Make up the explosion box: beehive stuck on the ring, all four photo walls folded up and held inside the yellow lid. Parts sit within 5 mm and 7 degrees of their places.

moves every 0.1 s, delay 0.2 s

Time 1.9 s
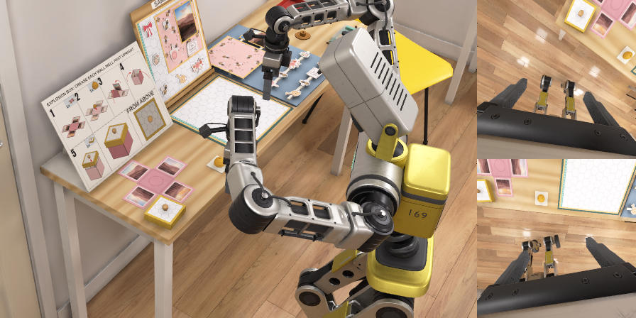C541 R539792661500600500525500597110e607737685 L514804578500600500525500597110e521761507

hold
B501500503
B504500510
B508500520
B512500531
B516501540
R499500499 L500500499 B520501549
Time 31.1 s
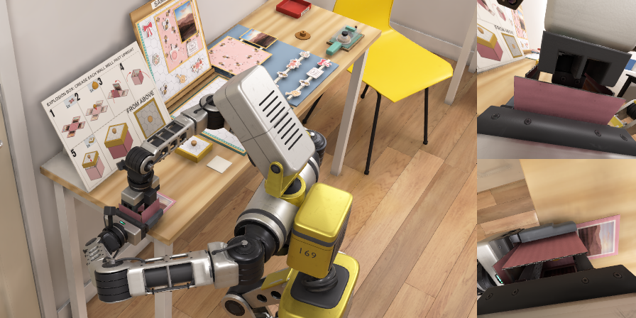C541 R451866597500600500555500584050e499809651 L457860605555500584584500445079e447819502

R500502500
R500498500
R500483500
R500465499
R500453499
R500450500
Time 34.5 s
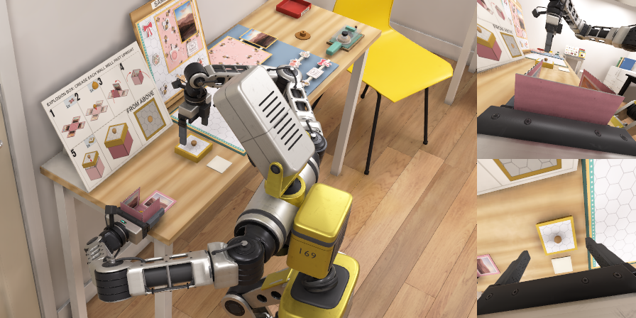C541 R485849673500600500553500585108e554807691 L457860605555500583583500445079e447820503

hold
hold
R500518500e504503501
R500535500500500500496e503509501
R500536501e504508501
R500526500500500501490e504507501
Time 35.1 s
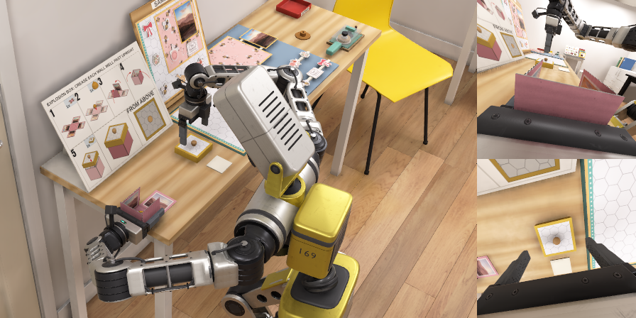C541 R485854673500600500553500585108e555809691 L457860605555500583583500445079e447820503

R500515500
R500507500
R500503500
hold
hold
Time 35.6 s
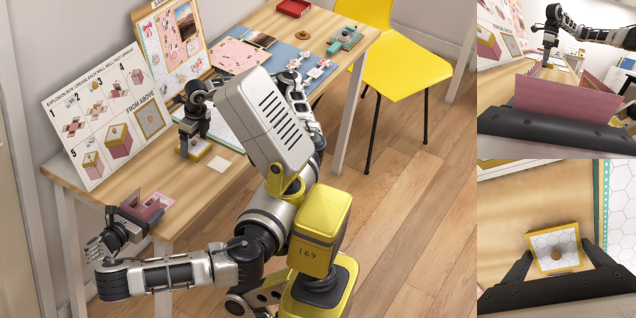C541 R485864673500600500553500585095e555811691 L457860605555500583583500445079e447820503

R500500500500500500490
hold
hold
R500500500500500500497
hold
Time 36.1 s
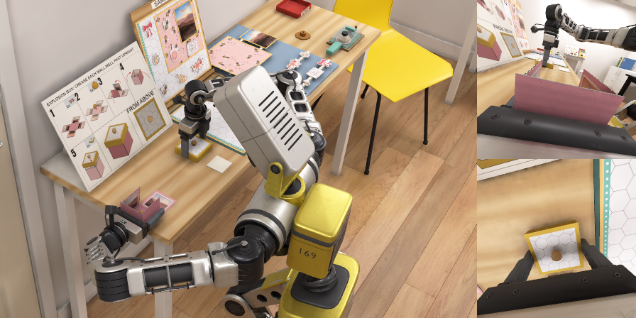C541 R485864673500600500553500585086e556811691 L457860605555500583583500445079e447820503

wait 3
R497483493497500501500
R495468483493501504500 L500499500
R493475473489501507500 L501494501
R491491466486500509500 L502489503
R489499463485500509500 L505490508
R489499462484501509500 L507494512
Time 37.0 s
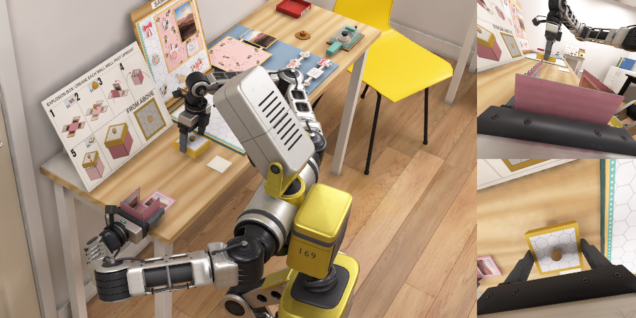C541 R483855667494599491553511584086e556809691 L458859605555500583583500445079e447819503

R489498462484501510500 L510496515
R490498463484500510500 L510498514
R490497463484500510500e503505500 L507499510e499498507
R489497463484501510500e503505500 L503499505e499495505
R489497464484501510500 Le499496505
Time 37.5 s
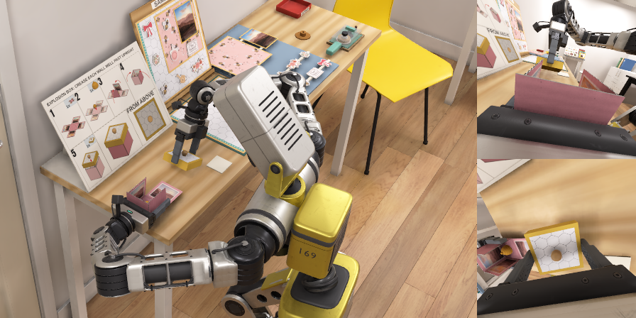C541 R477854646476590463549544576086e558813691 L462855612555500583583500445079e446818506

R491498466485501509500 L500500501
R494498476490500507500
R497499487495500504500
R498499495
R499500499
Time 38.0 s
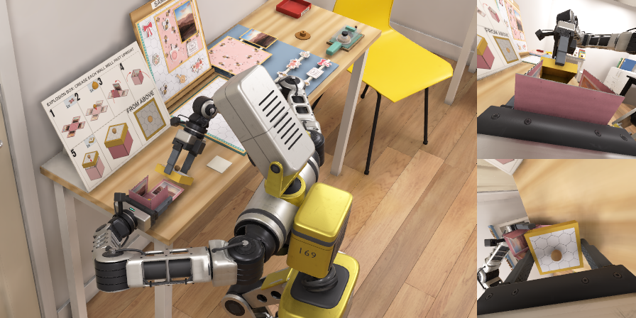C541 R472853628462572442540569560086e558817691 L463855613555500583583500445079e446817508

hold
hold
R498503496
R495505492
R494506491
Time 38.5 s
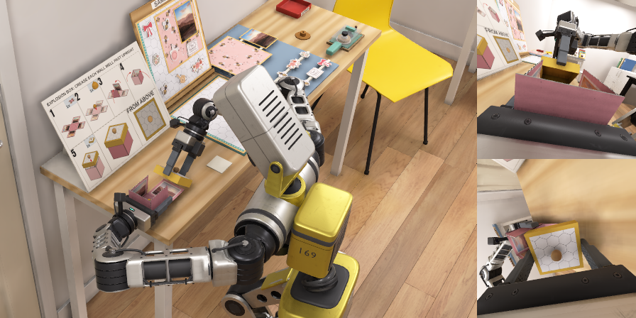C541 R472853627461571441539570559086e558817691 L463855613555500583583500445079e446817508

R495504491
R496497493
R496489494 L500501500
R496484494 L500503500
R495484493502500499500 L500507500
